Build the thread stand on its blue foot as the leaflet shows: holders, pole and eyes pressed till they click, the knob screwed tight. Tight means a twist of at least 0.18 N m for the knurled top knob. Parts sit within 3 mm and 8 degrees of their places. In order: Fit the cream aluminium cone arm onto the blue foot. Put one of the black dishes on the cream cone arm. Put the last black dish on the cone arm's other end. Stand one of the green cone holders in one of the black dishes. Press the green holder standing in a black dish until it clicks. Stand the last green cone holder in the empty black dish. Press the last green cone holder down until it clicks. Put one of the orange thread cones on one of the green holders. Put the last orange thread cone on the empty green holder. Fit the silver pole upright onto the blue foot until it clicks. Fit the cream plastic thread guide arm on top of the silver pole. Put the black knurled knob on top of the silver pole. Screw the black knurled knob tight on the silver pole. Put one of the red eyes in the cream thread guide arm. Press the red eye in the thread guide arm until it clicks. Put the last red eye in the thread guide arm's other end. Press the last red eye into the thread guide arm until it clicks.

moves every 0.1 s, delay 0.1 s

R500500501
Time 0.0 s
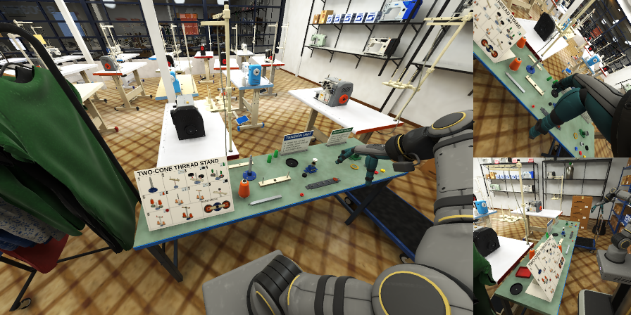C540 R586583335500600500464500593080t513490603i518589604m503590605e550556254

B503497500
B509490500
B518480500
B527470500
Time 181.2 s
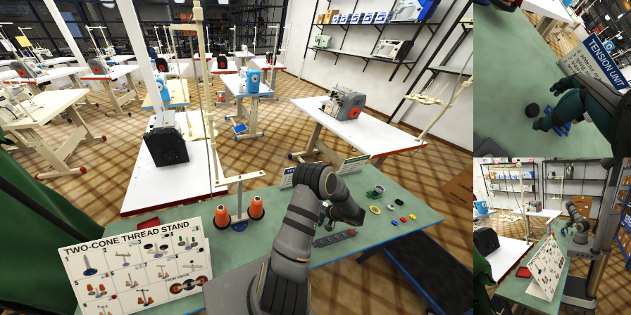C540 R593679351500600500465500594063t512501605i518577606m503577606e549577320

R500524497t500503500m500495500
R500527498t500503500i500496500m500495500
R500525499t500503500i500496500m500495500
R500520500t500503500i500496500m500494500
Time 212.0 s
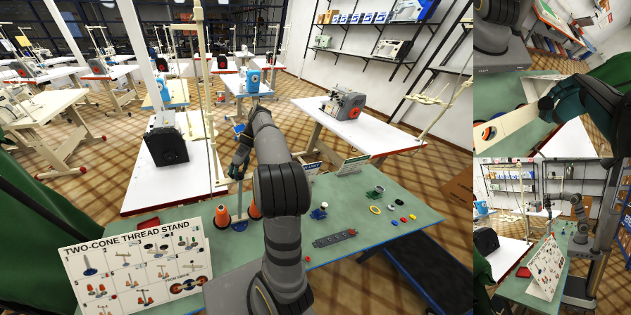C540 R502604352500600500423501436026t512518604i518557605m503556605e520552291

R501499500500572500500m500495500
R500499500500575501500t500503500i500498500m500499500
R501500501500576501500t501509499i500494499m500498499
R501500501500576501500t502516497i500490498m500496498
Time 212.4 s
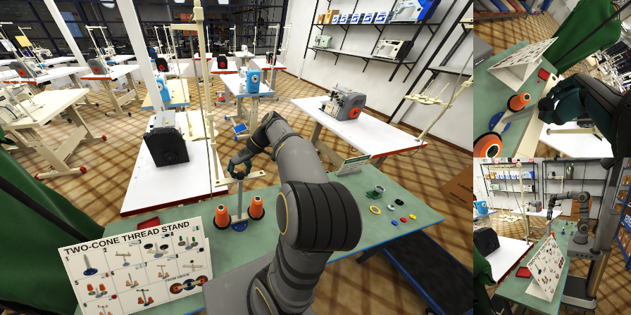C540 R502604352502600500400502506026t512518604i518558605m503555606e530549273

R501500501500576501500t502516496i500490497m500494497
R500499500501576501500t502516496i499489497m500491497e497510443
R500499500502576500500i499489497
R500499500502576500500
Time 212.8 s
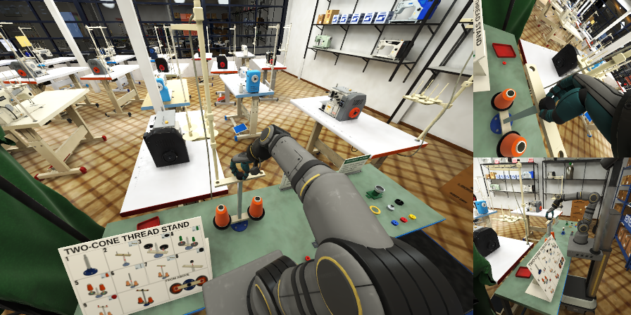C540 R502604351500600498436502577023t512521604i518556605m503556606e532551255

R500499501502576499500
R500499501501576499500
R500500501501576499500
R501500500501576499500
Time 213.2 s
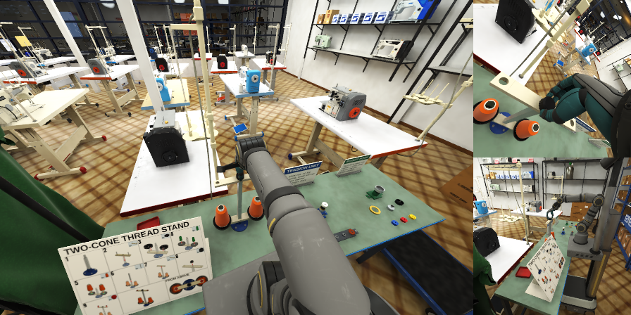C540 R502604351499600499511501599023t512521604i518557605m503557606e518553250

R501500500501576499500
R500499500501573499500e477494548
R500500500500570498500
R500500500500561499500e510491564
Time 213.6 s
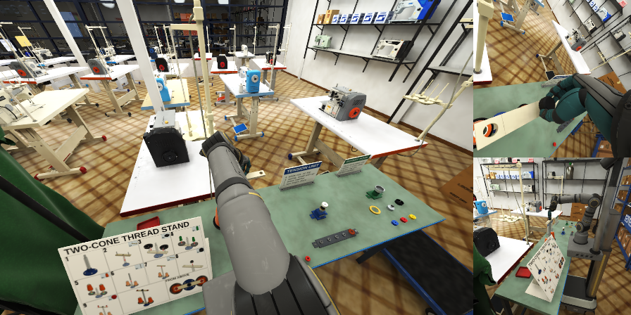C540 R502604352499600500579501562023t512521604i518557605m503556606e509552262

R500498499501550500500e508495552
R500497499501540500500
R500498499500535500500
R499499500499532500500
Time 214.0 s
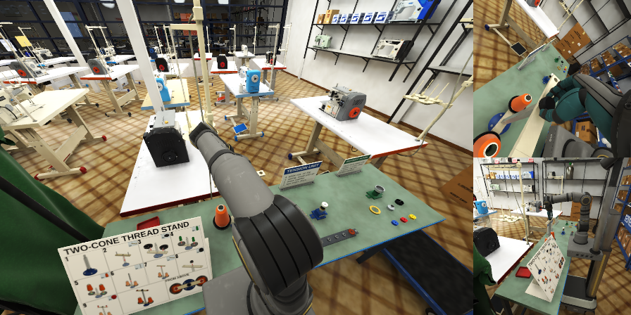C540 R502604352500600501599500512023t513521604i518557605m503556606e508551275

R499499500499524500500
R499499500499515501500
hold
hold
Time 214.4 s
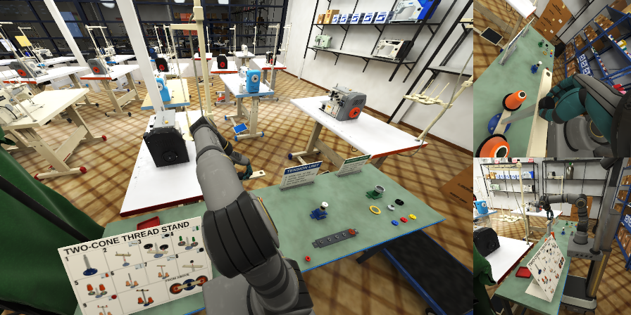C540 R502604352500600500599500487023t513521604i518557605m503556606e499554278

hold
hold
R499499500500496500500t500512497i499490497m501492497
R499498500500492500500t500505499i500496499m501497499
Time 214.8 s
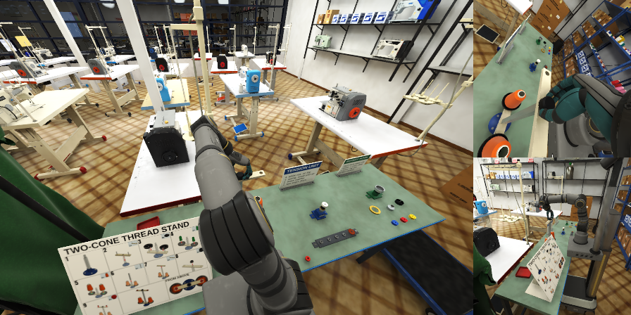C540 R502604352500600501599500486023t513521604i518557605m503556606e499554278

R499498499500483500500t500499500i500501500m500501500
R499497500500475500500t500499500i500501500
R500498500499468500500t500498500i500501500m499501500e539487487
R500499501499463500500t500498500i500501500m500502500e522493475
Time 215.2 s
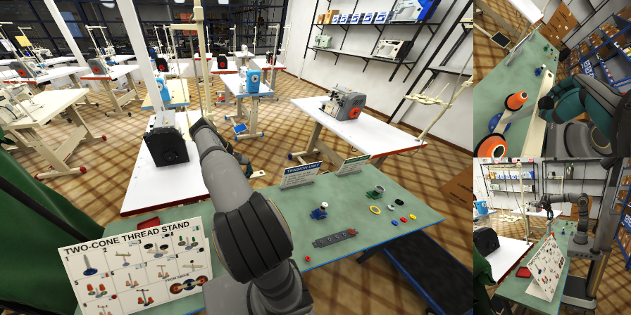C540 R502603352500600501600500508026t513519604i518560606m503558606e508551275

R500501501499453500500t500495500i500503500m500505500e503501457
R500500501499443500500t500497500i500504499m501506499
R500497500500435500500
R501496500501432501500t500499500
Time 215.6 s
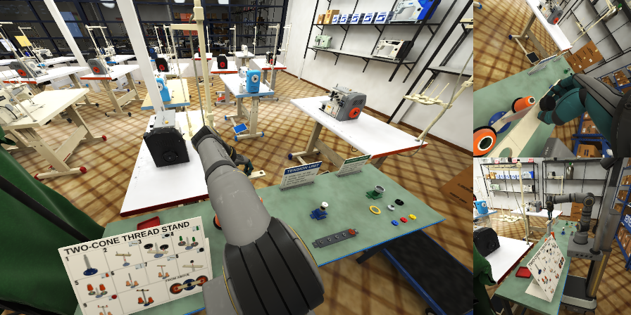C540 R502604352500600499581501559034t513516604i518563605m503563605e509552261

R502497500501431501500
R501498501501430501500
R501498501501430500500
R501499502501430500500
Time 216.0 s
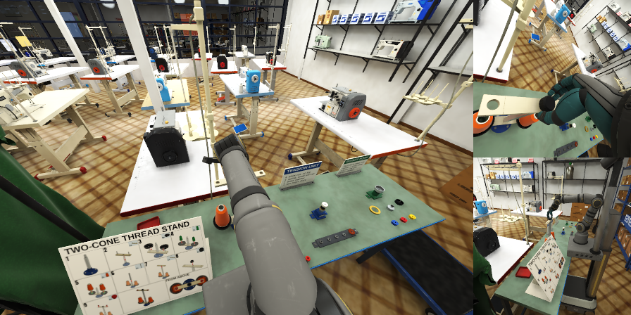C540 R502603351499600499519502598036t513515604i518564605m503564605e518553250

R502499502501430500500
R502500502501430500500
R502500503501430500500
R501501503501429501500
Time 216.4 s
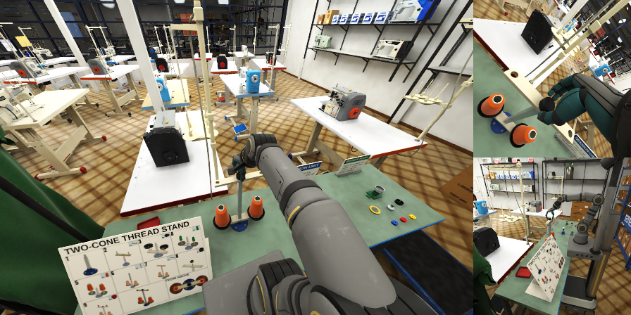C540 R502603351500600498448502585036t513515604i518564605m503564605e532551255

R501501503501429501500
R501500502502429501500
R501499502502429501500
R500499502502430501500
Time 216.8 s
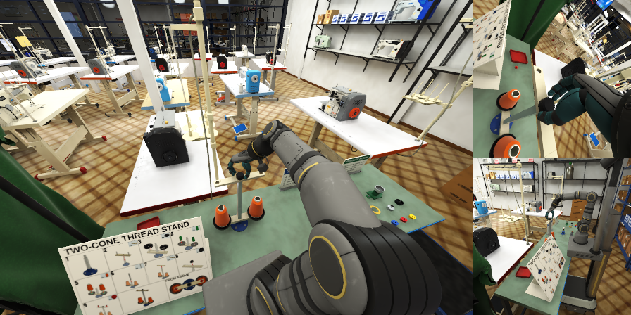C540 R502604351501600499403501526036t513515604i518564605m503564605e532549271

R500500502501430501500
R500501501500430501500
R500502500499429501500
R500502500499434501500
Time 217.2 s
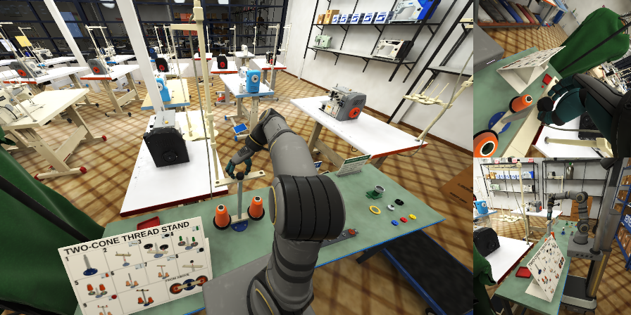C540 R502604352501600501412501453036t513515604i518564605m503564605e521551289

R500501500499452501500
hold
hold
hold
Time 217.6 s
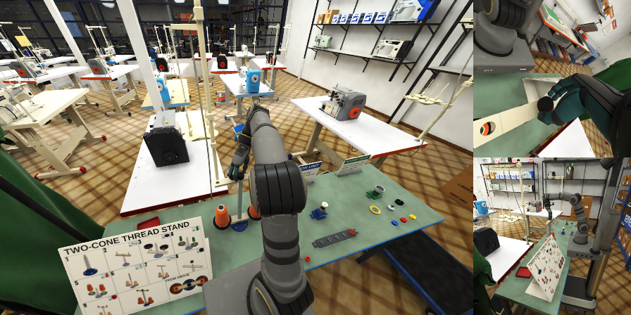C540 R502604351500600500438500422036t513515604i518564605m503564605e516554296

hold
hold
R500500501500502500500t500503500i500498500m500497500
R500500501500504500500t500505500i500496500m500495500
R500500501500508500500m500495500
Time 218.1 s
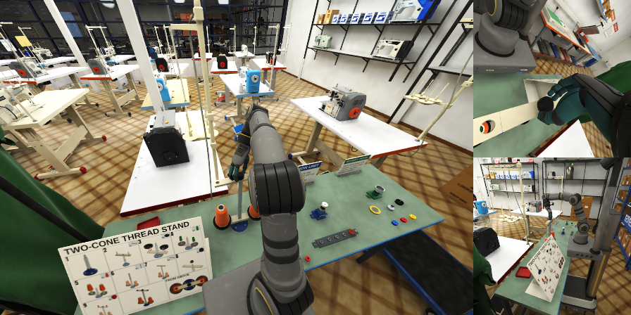C540 R502604352500600500437500422032t513517604i518562605m503562605e516554296

R501500500500515500500t500504500i500496501m500495500
R500500500500532500500t500499500i500497501m500495500
R500500500500551500500i500496500m500495500
R501499500500565500500i500494500m500495500
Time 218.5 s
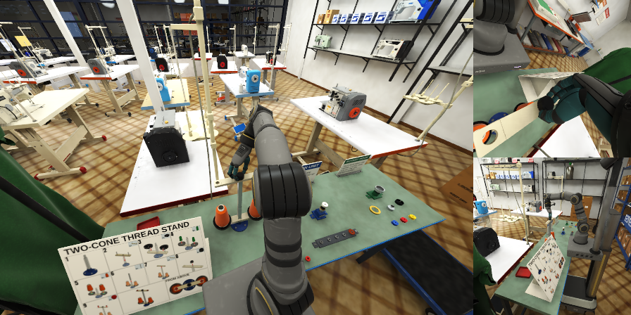C540 R502604352501600500418501442026t513518604i518558606m503556605e519552291

R501499500500572500500i500494500m500495500
R501499500500575501500t500502500i500499500m500499500
R501499501500576501500t501508499i499496499m500497499
R501500501500576501500t501514497i499493497m500495497
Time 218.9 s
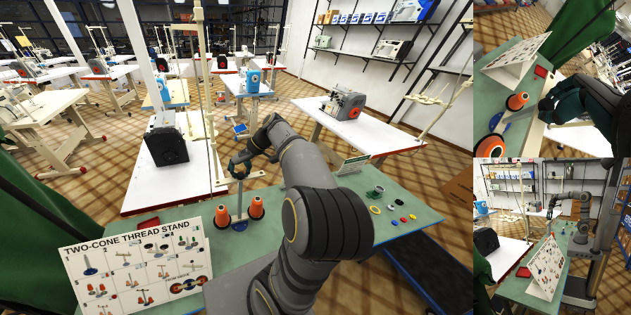C540 R502604351501600499401501516025t512518604i518556606m503555606e531549273

R501499501501576501500t502517496i499490497m500493497
R501499501501576501500e498510444
R501498501502576500500t502514497i500490497m501492497
R501499501502576500500
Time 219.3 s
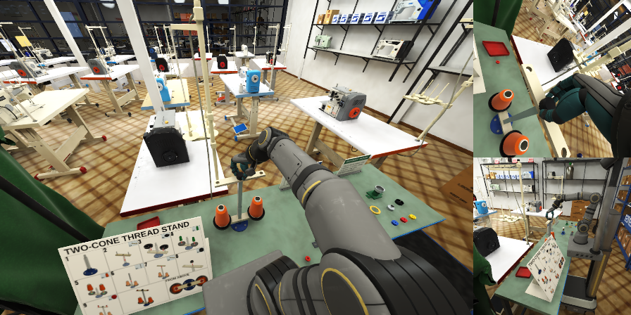C540 R502604351500600498444501583022t512521604i518556605m503556606e533551255

R501499501502576499500
R501499500501576499500
R501499500501576499500
R501499500501577499500
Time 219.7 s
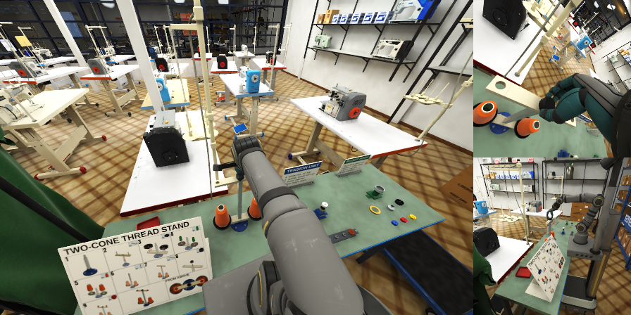C540 R502604351499600499521502598022t512521604i519556606m503556606e519553250

R500499500501577499500
R500500500501577498500e482491555
R500501500500575498500
R500499499500565499500
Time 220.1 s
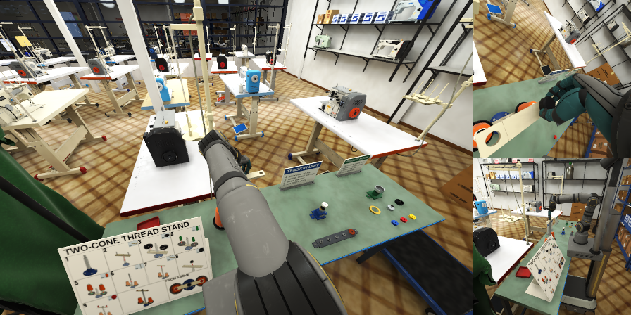C540 R502605352500600499585500552022t513521604i519556605m503556606e511551264

R500497499501553500500e557498587
R500496499502543501500
R500498499501538500500
R499499500500529499500
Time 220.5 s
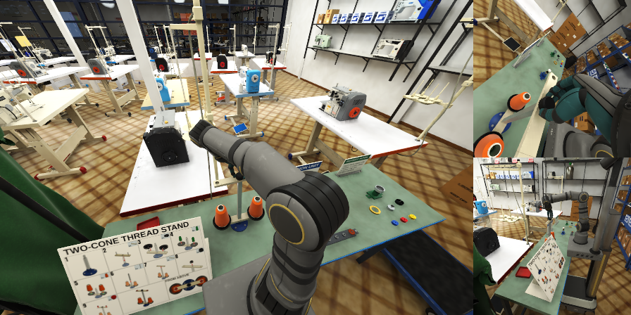C540 R502604351499600501600501502022t513521604i519556606m503556606e526551287

R499499500
hold
hold
R499499500499501500500
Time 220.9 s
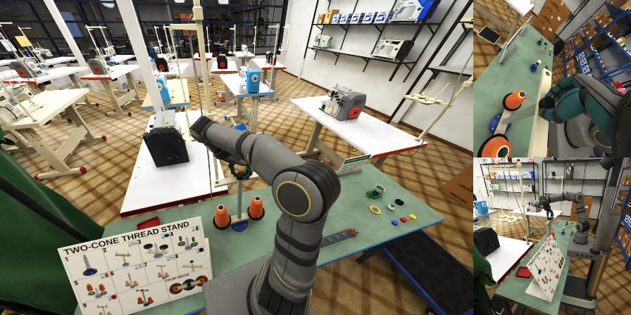C540 R502604352500600501599500487022t513521604i519556605m503556606e528553294

hold
hold
R500500500500500500500
hold
hold
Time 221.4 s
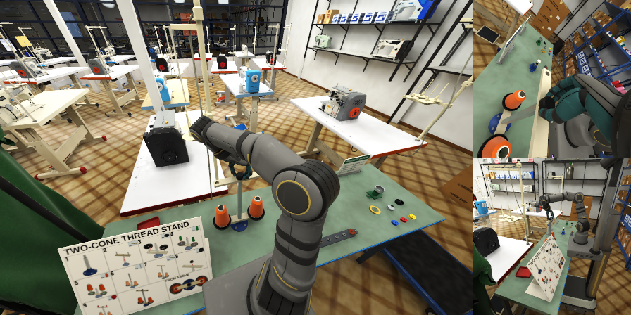C540 R502604352500600501599500486022t513521604i519556605m503556606e528553294

hold
hold
R499498500499497500500t500506499i499494499m500496499
R499498500499492500500t500501500i500500501m500499500
R499497500499482500500t500499500i500501500m500501500
